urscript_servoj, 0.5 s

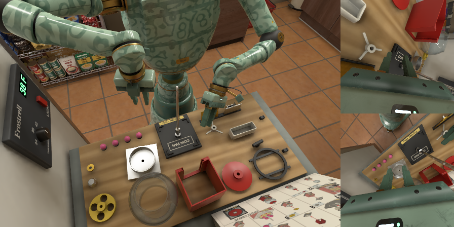R joints 127 53 -124 126 128 -87 115, 366 -233 251, 0 1 -100, 42 91 1, 26. L joints 43 28 -72 112 40 -67 -58, 439 -16 89, 51 -52 -68, 19 -71 68, 31. Torso joints 431. Base. Camera 788 -261 792, -53 15 -84, 34 94 -4
servoj([2.2227, 0.9244, -2.1710, 2.2013, 2.2379, -1.5173, 2.0103]) # right
rq_move(194) # right
servoj([0.7545, 0.4860, -1.2573, 1.9583, 0.6913, -1.1640, -1.0140]) # left
rq_move(183) # left
set_torso([0.431])
set_base([0.000, 0.000, 0.0000])

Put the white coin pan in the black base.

servoj([0.6779, 0.4615, -1.0238, 1.8859, 0.9600, -1.4003, -0.4117]) # left
set_base([0.000, 0.000, -0.0001])
